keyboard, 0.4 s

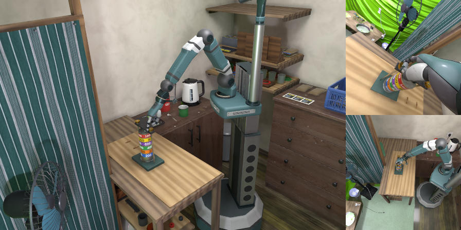R -137 833 1480, 8 100 5, -85 9 -52, 0, tips 33 78 95, 29 115 120, 5 40 64. Base. Camera 1116, -2 46 89, 100 5 0

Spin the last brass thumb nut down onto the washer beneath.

> w2 index 0 -4 1
